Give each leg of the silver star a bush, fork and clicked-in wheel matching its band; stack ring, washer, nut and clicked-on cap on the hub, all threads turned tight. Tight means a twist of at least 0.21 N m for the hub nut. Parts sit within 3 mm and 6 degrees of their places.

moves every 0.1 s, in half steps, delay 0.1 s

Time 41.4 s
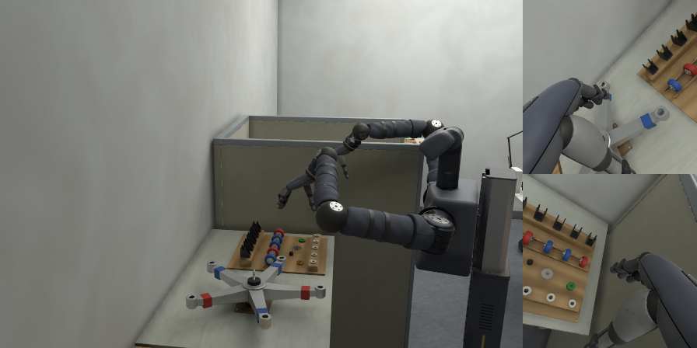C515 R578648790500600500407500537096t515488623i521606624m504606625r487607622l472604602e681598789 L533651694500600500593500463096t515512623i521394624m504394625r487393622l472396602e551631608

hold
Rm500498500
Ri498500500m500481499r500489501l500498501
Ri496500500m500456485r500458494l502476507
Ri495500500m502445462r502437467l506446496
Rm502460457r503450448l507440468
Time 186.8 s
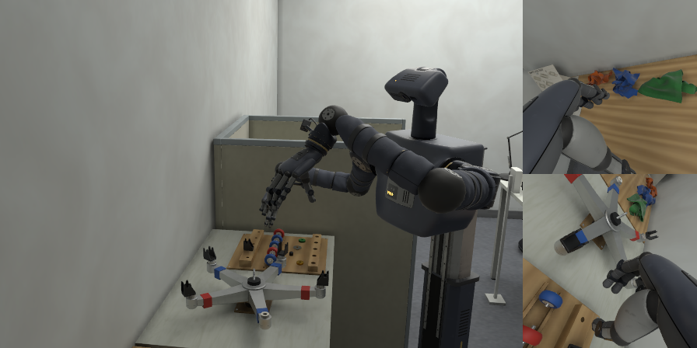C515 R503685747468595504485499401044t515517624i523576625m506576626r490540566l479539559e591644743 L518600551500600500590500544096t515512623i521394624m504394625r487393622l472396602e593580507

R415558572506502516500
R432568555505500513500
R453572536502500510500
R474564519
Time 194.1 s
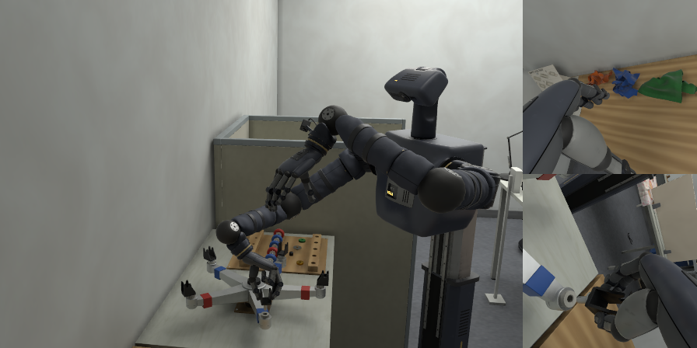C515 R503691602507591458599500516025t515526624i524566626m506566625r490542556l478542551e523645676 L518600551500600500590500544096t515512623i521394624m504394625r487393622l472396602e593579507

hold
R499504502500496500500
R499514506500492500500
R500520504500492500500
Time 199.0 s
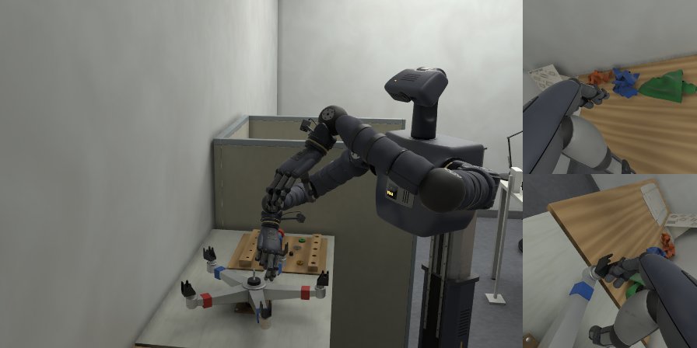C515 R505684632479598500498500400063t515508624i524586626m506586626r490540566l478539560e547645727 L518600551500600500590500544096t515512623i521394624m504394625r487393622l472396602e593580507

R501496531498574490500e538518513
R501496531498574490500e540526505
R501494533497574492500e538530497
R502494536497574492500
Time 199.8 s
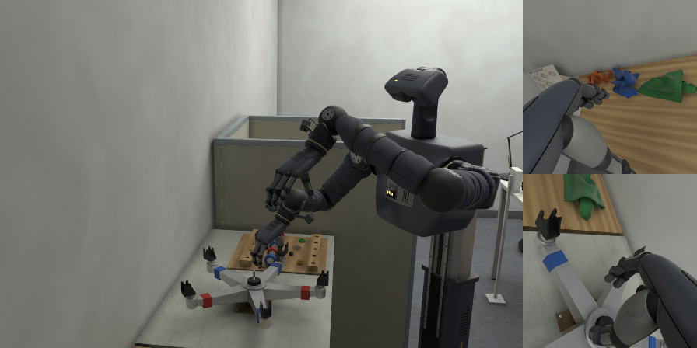C515 R506682647496600506411499455063t515508624i524586626m506586626r490540566l478539560e563657725 L518600551500600500590500544096t515512623i521394624m504394625r487393622l472396602e593579507

R503496543491574496500
R504494550493572497500
R505494562494568499500
R507492582496550498500
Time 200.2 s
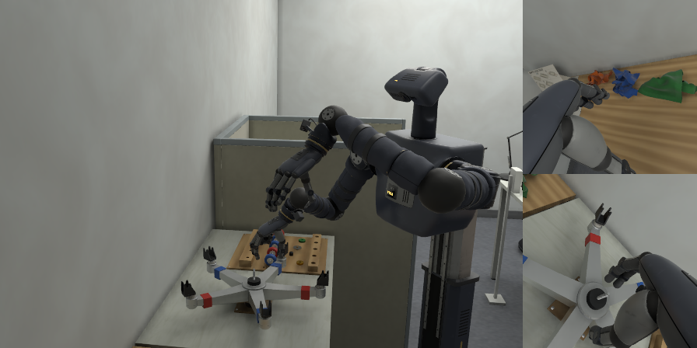C515 R506680658499600501400499505063t515508624i524586626m506586626r490540566l478539560e570663720 L518600551500600500590500544096t515512623i521394624m504394625r487393622l472396602e593579507

R509492607498524499500
R510492616
R509494607
R507498582
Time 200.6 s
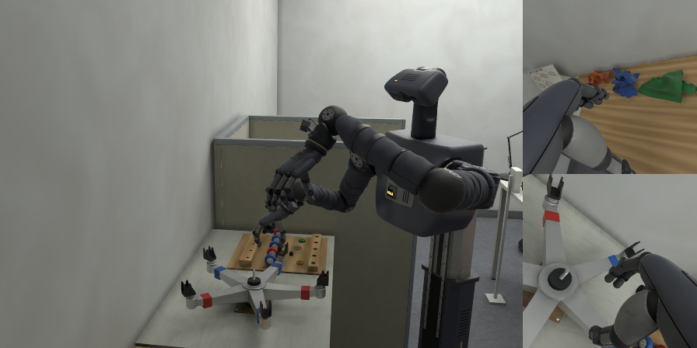C515 R508679678500600499401500516063t515508624i524586626m506586626r490540566l478539560e581657731 L518600551500600500590500544096t515512623i521394624m504394625r487393622l472396602e593580507

R505504557
R502496536
R497476521
R486456531
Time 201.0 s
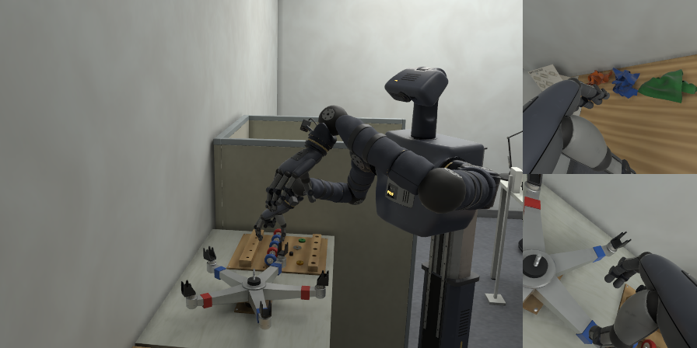C515 R509678689500600500401500516063t515508624i524586626m506586626r490540566l478539560e591652737 L518600551500600500590500544096t515512623i521394624m504394625r487393622l472396602e593579507

R476450559
R466458590
R461474612
R464492624
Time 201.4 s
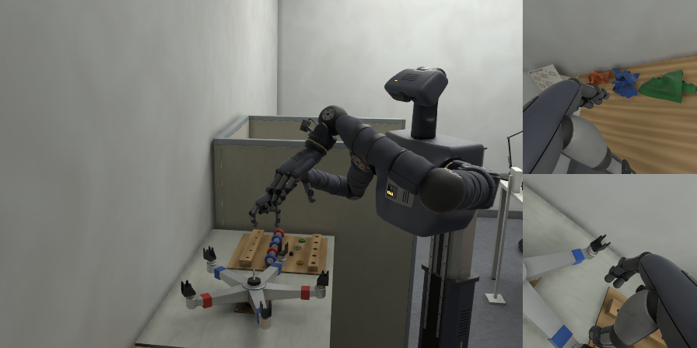C515 R502668706500600500401500516063t515508624i524586626m506586626r490540566l478539560e592647741 L518600551500600500590500544096t515512623i521394624m504394625r487393622l472396602e593579507

R473506628
R489520629
R500530627
R517540624e541492501
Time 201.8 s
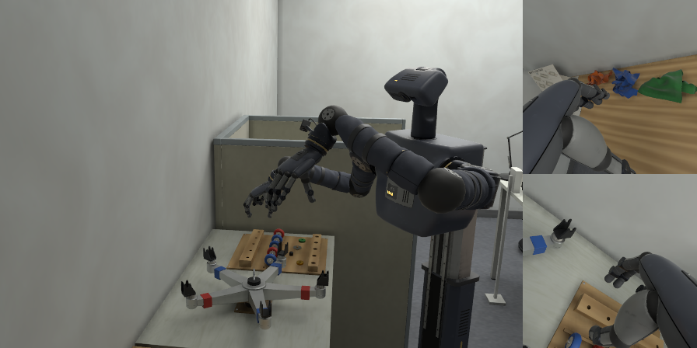C515 R498671730500600499401500516063t515508624i524586626m506586626r490540566l478539560e597645742 L518600551500600500590500544096t515512623i521394624m504394625r487393622l472396602e593579507

R528546618
R538556611
R544566603
R548578594
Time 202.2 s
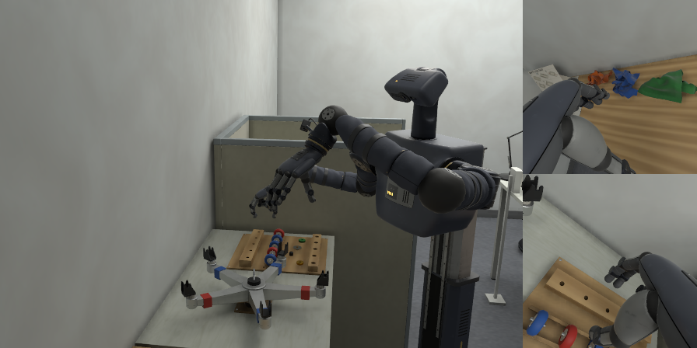C515 R505684757500600499401500516063t515508624i524586626m506586626r490540566l478539560e607645741 L518600551500600500590500544096t515512623i521394624m504394625r487393622l472396602e593580507

R546588584
R539592565
R528592545
R516578527
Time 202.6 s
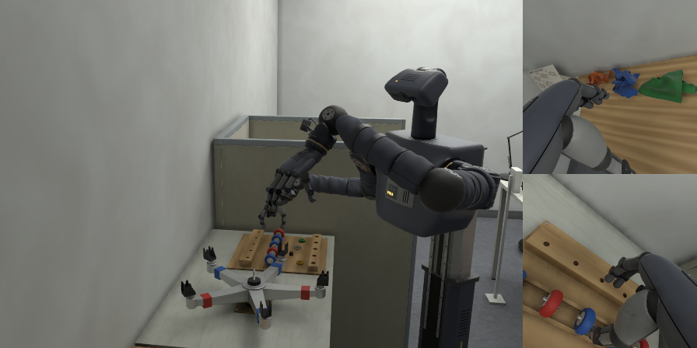C515 R513700771500600499401500516063t515508624i524586626m506586626r490540566l478539560e610647738 L518600551500600500590500544096t515512623i521394624m504394625r487393622l472396602e593580507

R508560512
R503536503
hold
hold
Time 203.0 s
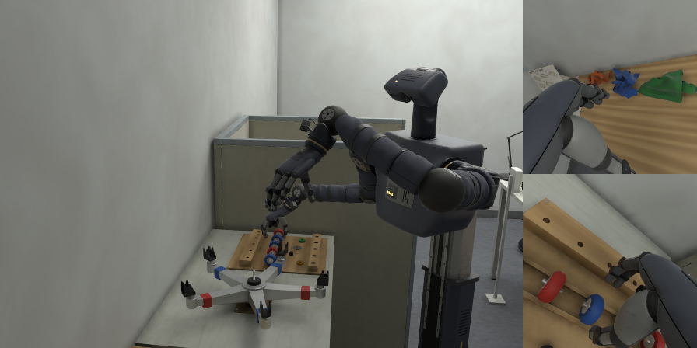C515 R514712774500600500401500516063t515508624i524586626m506586626r490540566l478539560e608651736 L518600551500600500590500544096t515512623i521394624m504394625r487393622l472396602e593580507

hold
hold
R500514500
R499530502500498500500
R499536502
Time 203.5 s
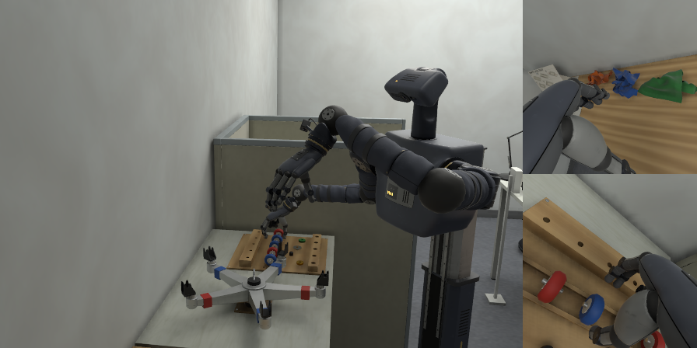C515 R514712774500600500401500516063t515508624i524586626m506586626r490540566l478539560e607651736 L518600551500600500590500544096t515512623i521394624m504394625r487393622l472396602e593580507

R499532502
R500528500
R503522499
R500512500
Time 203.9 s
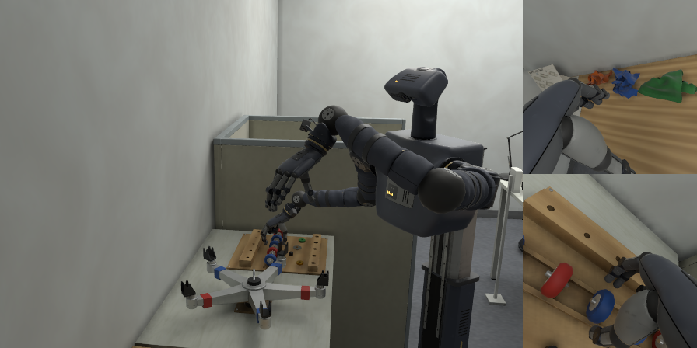C515 R514720774500600500401500515063t515508624i524586626m506586626r490540566l478539560e605653734 L518600551500600500590500544096t515512623i521394624m504394625r487393622l472396602e593580507

R500506500
hold
hold
Rt500505500i500496500m500496500
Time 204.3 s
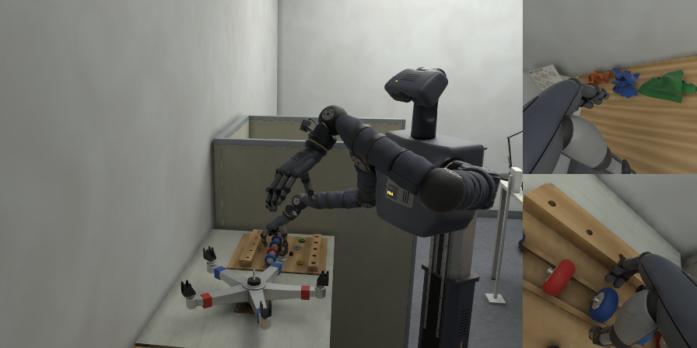C515 R514721774500600500401500515063t515508624i524586626m506586626r490540566l478539560e605654734 L518600551500600500590500544096t515512623i521394624m504394625r487393622l472396602e593580507

Rt500506500m500495500
Ri500495500m500495500
Rt500505500i500495500m500495500
Rt500504500i500495500m500495500
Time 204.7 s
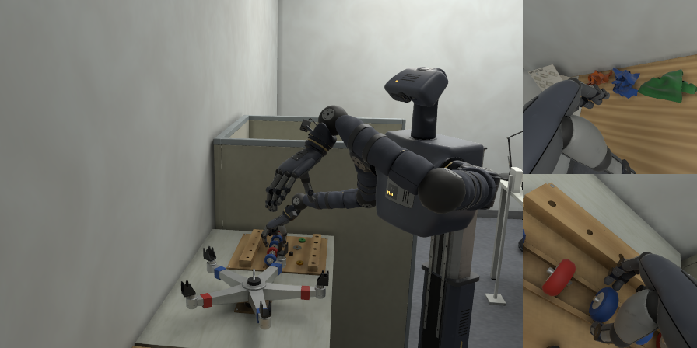C515 R514721774500600500401500515053t515513624i524581626m506581626r490540566l478539560e605654734 L518600551500600500590500544096t515512623i521394624m504394625r487393622l472396602e593580507

Rt500504500i500495500m500495500
Rt500504500i500495500m500495500
Rt500499500i500495500m500494500
Rt500510499i500495499m500495498r500500499l501500499
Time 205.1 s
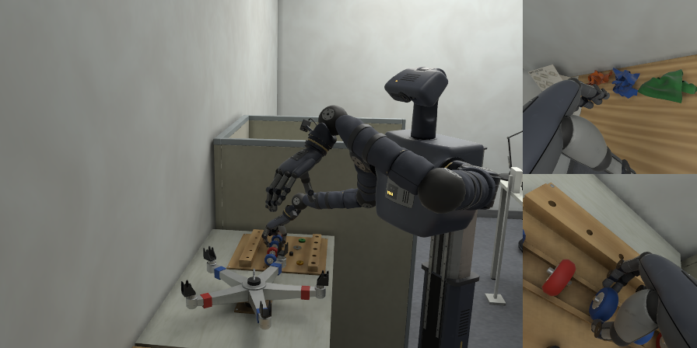C515 R514721774500600500401500515045t515515624i524575626m506575626r490540566l478539560e605654734 L518600551500600500590500544096t515512623i521394624m504394625r487393622l472396602e593580507

Rt501522496i499491498m500491497r500500497l501500497
Rt502532492i498487497m500488496
Rm500487496r500500497l501500497
Rt503531491i498484496m500485495r500500497l501501497
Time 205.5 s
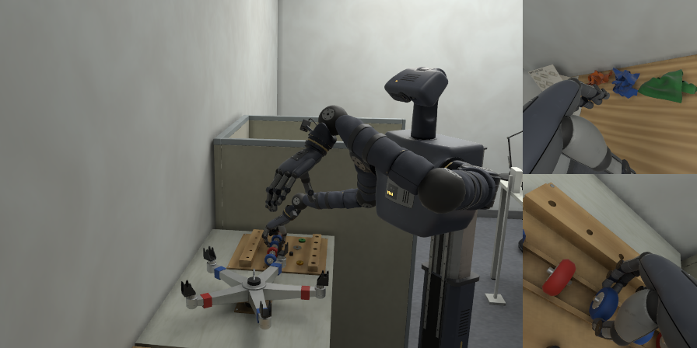C515 R514721774500600500401500515041t515518624i524574625m506574625r491540563l479539556e605654734 L518600551500600500590500544096t515512623i521394624m504394625r487393622l472396602e593580507

hold
Rr500500497l500500498
R500498500i498484497r500500497l500500498
R500488500
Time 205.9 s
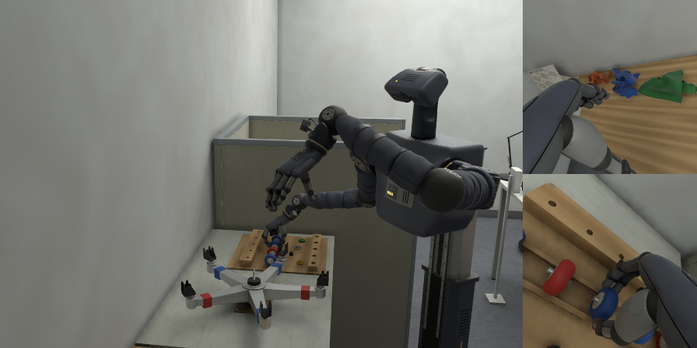C515 R514721774500600500401500515041t515519624i524574625m506574625r491540560l479539554e605654734 L518600551500600500590500544096t515512623i521394624m504394625r487393622l472396602e593580507

R498474499
R493460492r499501498l500501499
R486450483500502500500
R466444463500508500500
